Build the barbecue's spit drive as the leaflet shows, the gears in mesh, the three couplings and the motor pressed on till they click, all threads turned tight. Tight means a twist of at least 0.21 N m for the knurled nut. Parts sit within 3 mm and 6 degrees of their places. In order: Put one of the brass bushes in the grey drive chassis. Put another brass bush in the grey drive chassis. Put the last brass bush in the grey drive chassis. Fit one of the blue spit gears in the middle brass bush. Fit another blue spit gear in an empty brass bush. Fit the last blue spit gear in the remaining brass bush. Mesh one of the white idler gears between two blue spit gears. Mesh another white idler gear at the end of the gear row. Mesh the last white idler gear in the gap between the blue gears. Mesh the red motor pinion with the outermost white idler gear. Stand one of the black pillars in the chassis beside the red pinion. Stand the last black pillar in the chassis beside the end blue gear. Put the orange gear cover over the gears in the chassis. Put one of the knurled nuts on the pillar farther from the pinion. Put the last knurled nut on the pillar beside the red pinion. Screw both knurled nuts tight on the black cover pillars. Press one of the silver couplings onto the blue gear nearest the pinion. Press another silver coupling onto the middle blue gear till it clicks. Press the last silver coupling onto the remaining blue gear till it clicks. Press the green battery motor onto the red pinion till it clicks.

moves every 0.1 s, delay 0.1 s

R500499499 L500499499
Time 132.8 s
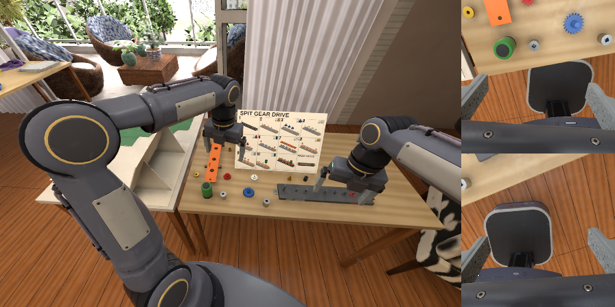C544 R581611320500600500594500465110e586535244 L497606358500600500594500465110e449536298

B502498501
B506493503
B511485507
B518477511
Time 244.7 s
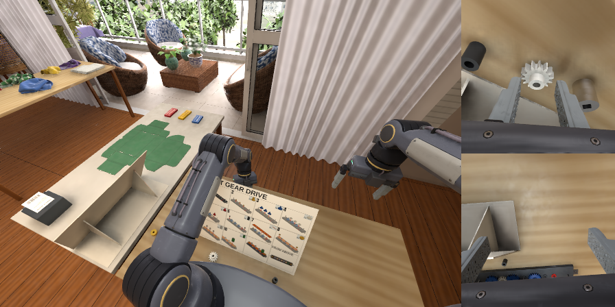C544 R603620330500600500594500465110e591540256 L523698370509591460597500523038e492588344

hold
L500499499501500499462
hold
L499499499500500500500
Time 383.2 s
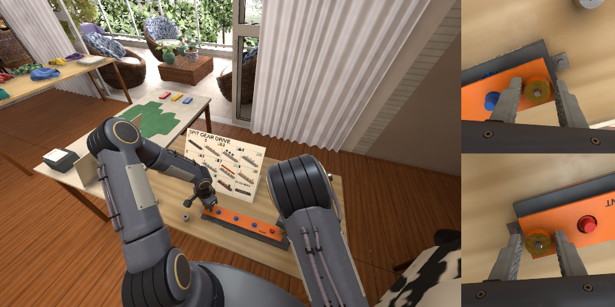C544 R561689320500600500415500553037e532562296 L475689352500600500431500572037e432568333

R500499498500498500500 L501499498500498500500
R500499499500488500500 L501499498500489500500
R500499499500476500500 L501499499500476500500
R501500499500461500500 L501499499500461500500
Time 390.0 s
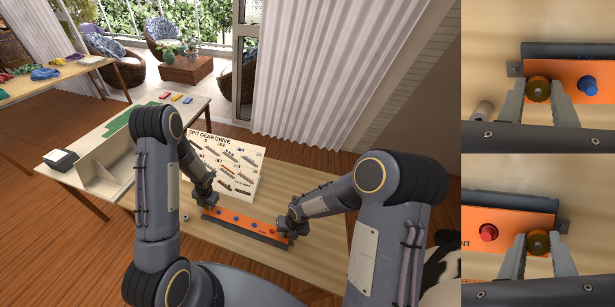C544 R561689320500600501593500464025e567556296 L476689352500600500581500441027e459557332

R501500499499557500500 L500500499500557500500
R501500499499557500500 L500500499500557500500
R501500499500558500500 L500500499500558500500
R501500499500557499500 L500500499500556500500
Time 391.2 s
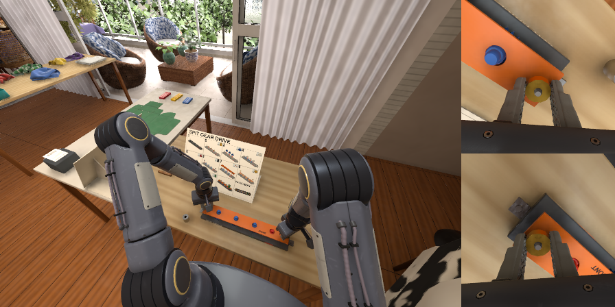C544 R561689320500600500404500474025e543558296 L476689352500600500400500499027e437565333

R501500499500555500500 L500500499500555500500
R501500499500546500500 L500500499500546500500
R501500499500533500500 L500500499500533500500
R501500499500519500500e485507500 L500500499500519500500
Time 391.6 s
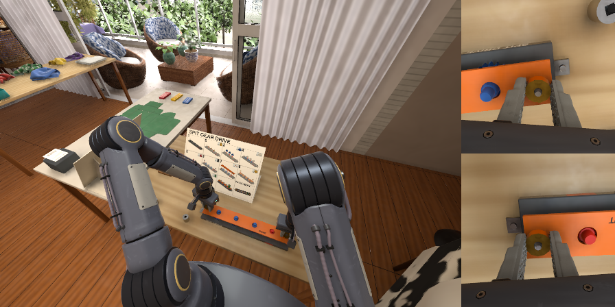C544 R561689320500600500410500543025e534561296 L476689352500600500424500565027e433568334

hold
hold
hold
R501500499500499500512 L500500499500500500510
hold
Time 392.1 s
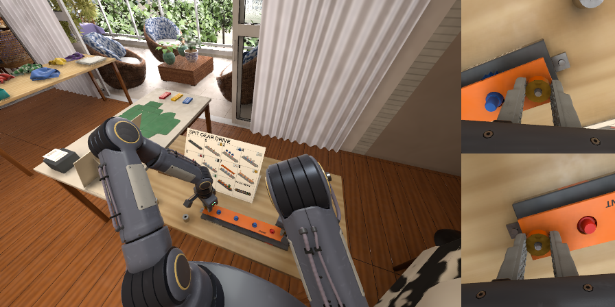C544 R561689320500600500415500553025e532562296 L476689352500600500432500573027e432568334

hold
hold
hold
hold
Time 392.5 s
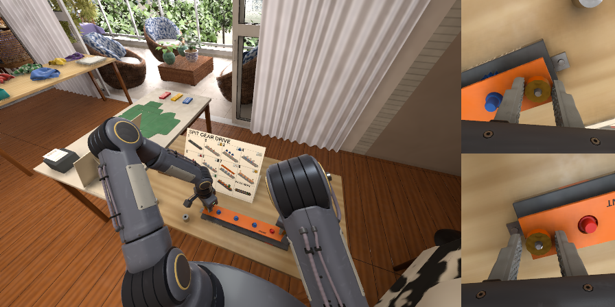C544 R561689320500600500415500553037e532562296 L475689352500600500432500573037e432568333

R500499498500494500500 L501499498500493500500
R500499499500483500500 L501499498500482500500
R500499499500468500500 L501499499500468500500
R501500499500454500500 L501499499500455500500
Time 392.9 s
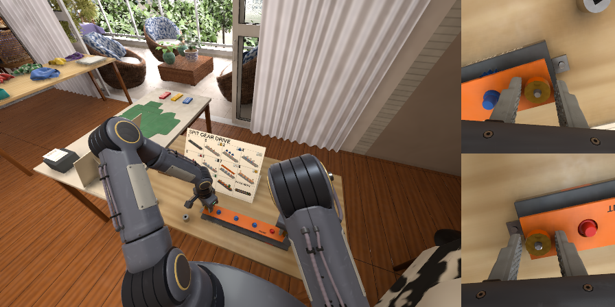C544 R561689320500600500408500538037e534561296 L476689352500600500420500561037e434567333

R501500499500445500500 L500499499500445500500e509494500
R501499499500443500500 L500499499501442500500
R500499499500443500500 L500499499501442500500
R500500498500444500500 L501499498500443500500
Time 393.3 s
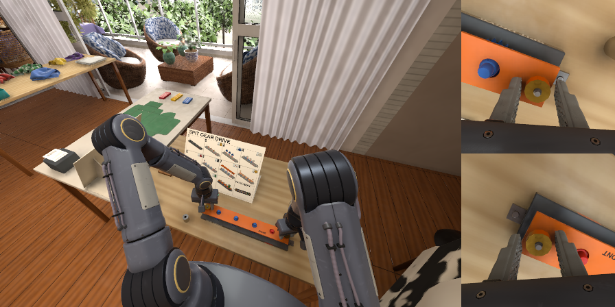C544 R561689320500600500407500462037e544558296 L475689352500600500401500488037e439564333

R500500499500442500500 L501499499500442500500
R501499499500443500500 L500499499500443501500
R501499499500442501500 L500499499500442501500
R500500498500444501500 L501499499500443500500
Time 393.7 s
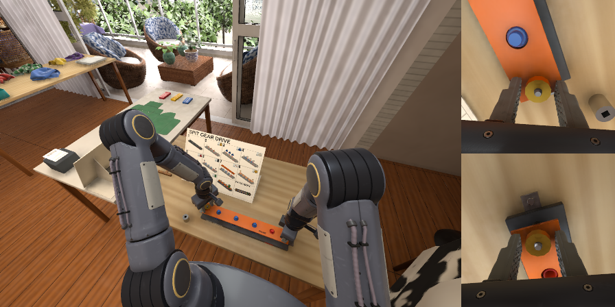C544 R561689320501600500466500406037e553556296 L475689352500600500443500418037e446561333

R500500499500443500500 L501499499500443500500
R500499499500443500500 L500499499500443500500
R500499499500443500500 L500499499500443500500
R501499499500443500500e524501500 L500499499500443500500
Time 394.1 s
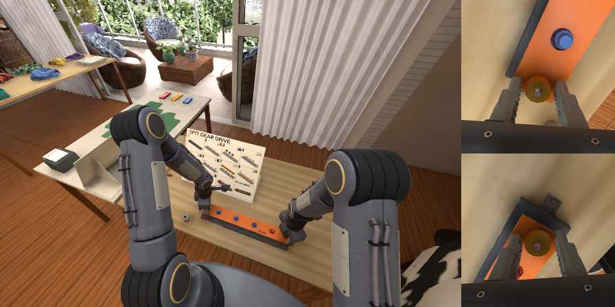C544 R561689320500600500546500411037e560556296 L475689352500600500521500402037e453558332

R500500499500442500500 L500500499500442501500
R500500499500444500500 L501500499500443501500
R500500499500444500500 L501499499500443500500
R501499499500442500500 L500499499500442500500
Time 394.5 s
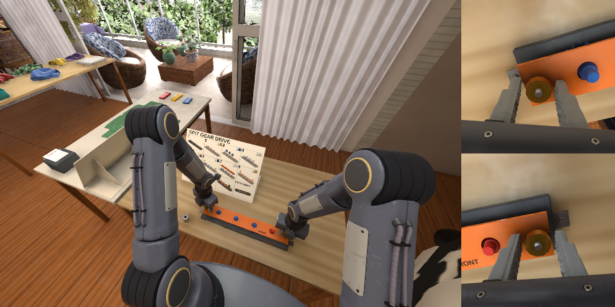C544 R561690320500600500597500475037e569557296 L475690352500600500587500451037e462556331

R501499499500443500500 L500499498500443500500
R500499499500442500500 L500499499500442500500
R500500499500443500500 L500499499500443500500
R500500499500444500500 L500500499500444500500
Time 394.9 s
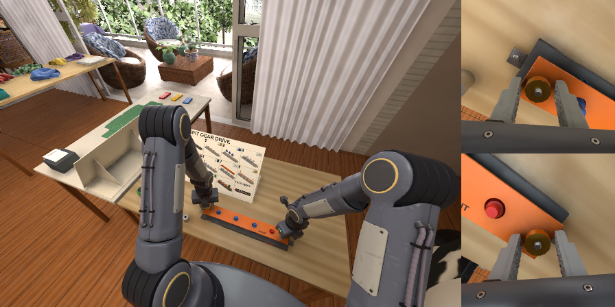C544 R561689320500600500584500555037e579559295 L475690352500600500595500531037e469556330

R500499499500443500500 L500500499500443500500
R500499499500442500500 L500499499500443501500
R500500499500443500500 L500499499500443501500e516501497
R500500499500444500500 L500499499501443500500
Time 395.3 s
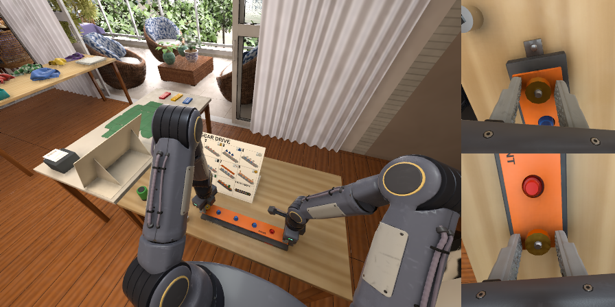C544 R561689320500600500515500599037e588562294 L475690352500600499541501591037e477556329

R500499499500444500500 L500499499501443500500
R500499499500442500500 L500499499500442500500
R500500499500443500500 L500500499500444500500
R500500499500442500500 L500500499500443500500
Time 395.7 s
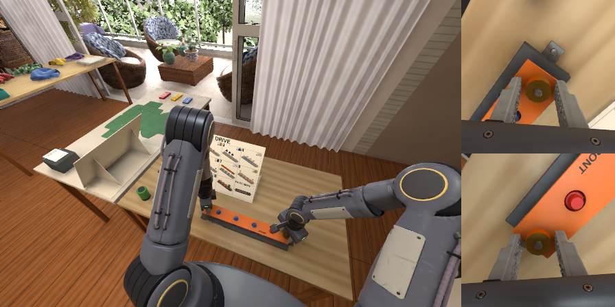C544 R561689320500600500438500578037e596566293 L475689352500600500460500591037e484557328

R499500499500443501500 L500499499500444500500
R500500499500442501500 L500499499500442500500
R500499499500450500500 L500499499500450500500
R500499499500460500500 L500500499500460501500
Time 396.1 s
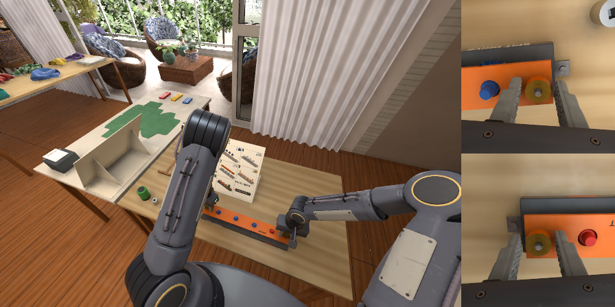C544 R561689320500600500400500509037e602570292 L475689352500600500406500534037e493559326

R499500499500473500500 L500500500500474501500
L500500499501489500500
R500499499500497500500
R500499499 L499499499500500500500
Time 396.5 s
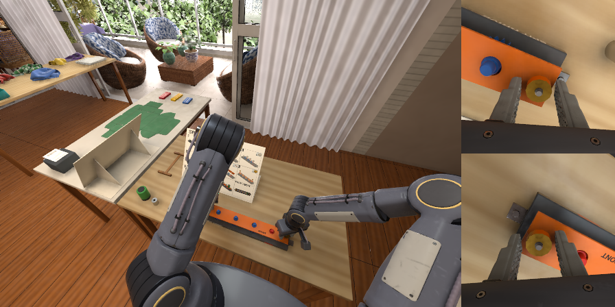C544 R560689320500600499403500477037e603571292 L475689352500600500400500503037e496560325

R500499499500500500463 L500499500500500500463
hold
hold
hold
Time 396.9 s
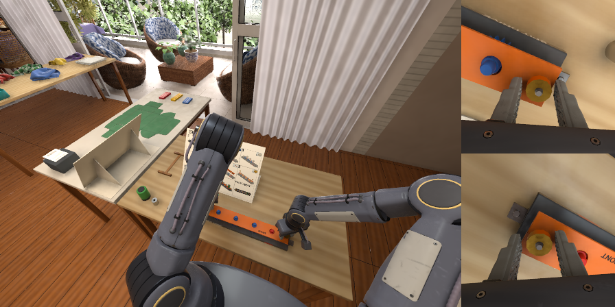C544 R561689320500600499403500477036e603571292 L475689352500600500400500502027e496560325

hold
hold
R501500499501507500500 L500499499500507500500
R501500499501518500500 L500499499500517500500
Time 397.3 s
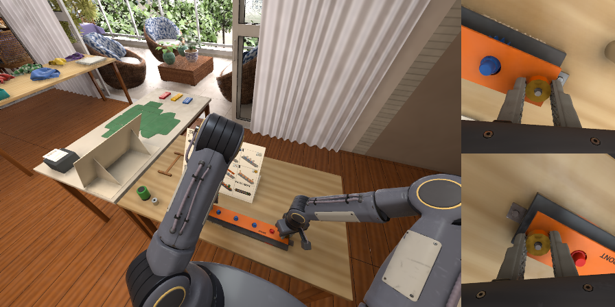C544 R561689320500600499403500477025e603571292 L475689352500600500400500503027e496560325

R501500499500532499500 L500500498500531500500
R500500499500545499500 L500500498500545500500
R500500499500554500500 L499500498499554500500
R501500499500558500500 L499500498499556500500
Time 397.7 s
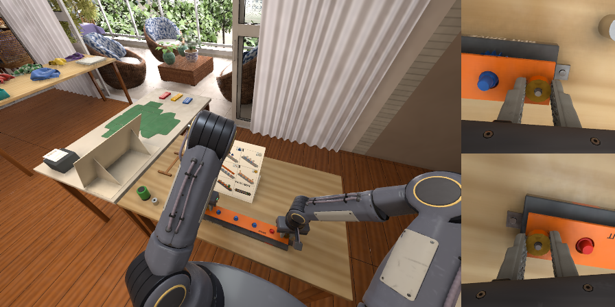C544 R561689320500600500404500528025e599568292 L475689352500600500415500552027e489558327

R501500499499557500500e488493503 L499500499500556500500
R501500499499557500500 L499500499500556500500
R501500499500558500500 L499500499500557500500
R501500499500558499500 L499500499500557500500
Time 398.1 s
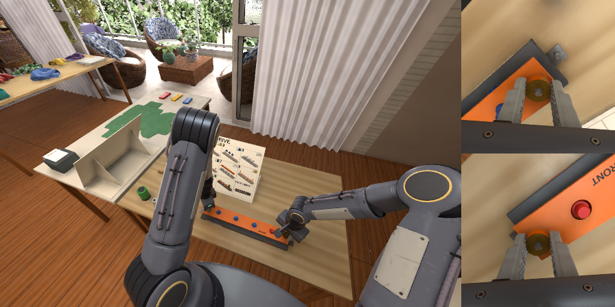C544 R560689320499600500456500590025e593564294 L475690352500600500479500598027e481556329

R501500499499558499500 L499500499500557500500
R501500499499558500500 L499500499499556500500
R501500499499558500500 L499500499499557500500
R501500499499557499500 L499500499500556500500
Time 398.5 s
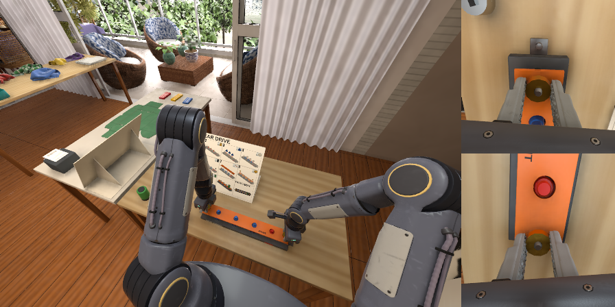C544 R561689320499600500537500593025e584560295 L476690352500600500558500582027e473556330

R501500499499557499500 L499500499500555500500
R501500499499558500500 L499500500500557500500
R501500499500558500500 L499500500500557500500
R501500499500557500500 L500500500500556500500e479503503
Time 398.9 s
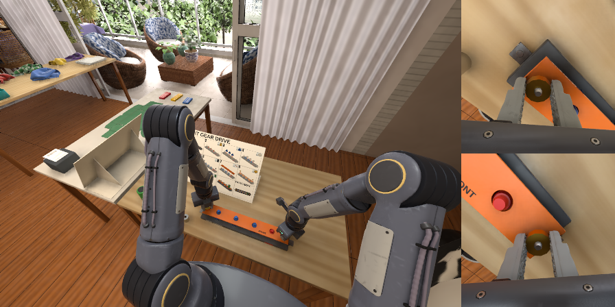C544 R561690320500600500593500536025e574558296 L476690352500600500599500514027e466556331

R501500499500557500500 L500500500500556500500
R501500499499557500500 L500500500500556500500
R501500499499558500500 L500500500500556500500
R501500499500559500500 L500500500500557500500
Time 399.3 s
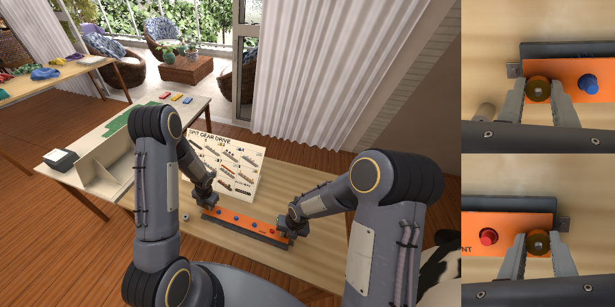C544 R561689320500600500590500456025e566556296 L476689352500600500578500438027e458557332

R501500499500558500500 L500500499500557500500
R501500499500558500500 L500500499500557500500
R501500499500557500500e483501502 L500500499500556500500
R501500499500557500500 L500500499500556500500
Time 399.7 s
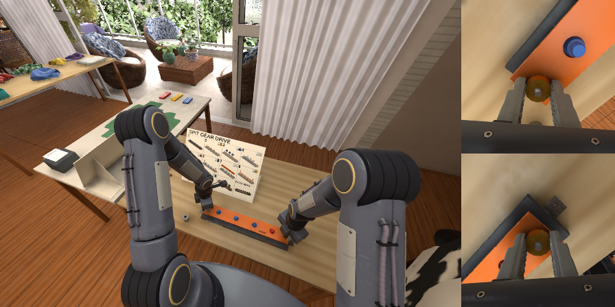C544 R561689320500600500527500404025e558556296 L475689352500600500507500400027e450559333

R501500499500557500500 L500500499500556500500
R501500499499558500500 L501500499500557500500
R501500499499558500500 L500500499500557500500
R501500499500558500500 L500500499500557500500
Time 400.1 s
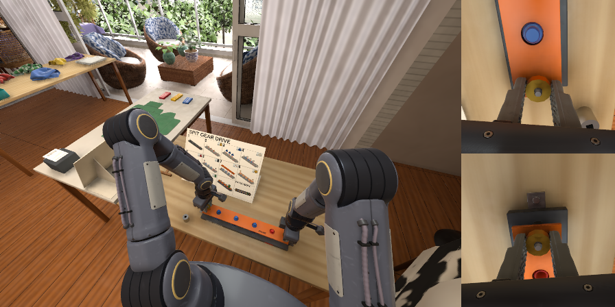C544 R561690320500600500448500415025e550557297 L476690352500600500433500426027e443562333

R501500499500558500500e478505501 L500500498500557500500
R501500499500558500500 L500500498500557500500
R501500499500552499500 L500500498499550500500
R501500500500542499500 L500500498499539500500
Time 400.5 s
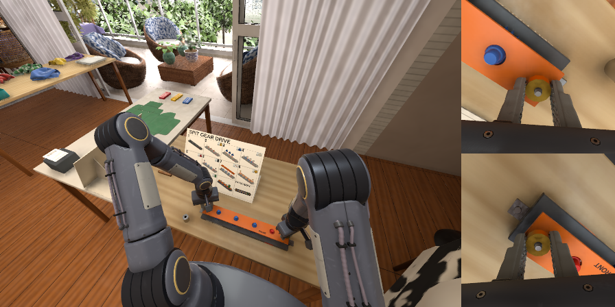C544 R561690320500600500402499479027e541559296 L476690352500600500400500499026e436566333

R501500500500527500500 L500500498500526500500
R501500499500513500500
hold
hold
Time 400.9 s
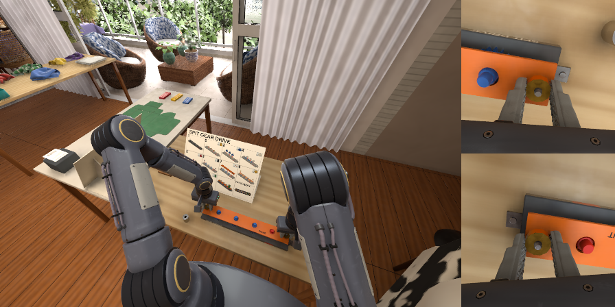C544 R561690320500600500401500512027e537560296 L476690352500600500404500527025e435567333

R501500499500500500510 L500500498500502500512
hold
hold
hold
hold
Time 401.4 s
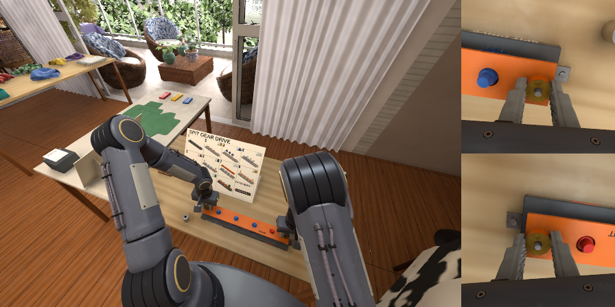C544 R561690320500600500401500512035e537560297 L476690352500600500404500528034e435567334

hold
hold
R500500498
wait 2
L500499499
R500498499 L500498499
R500491499 L500491499
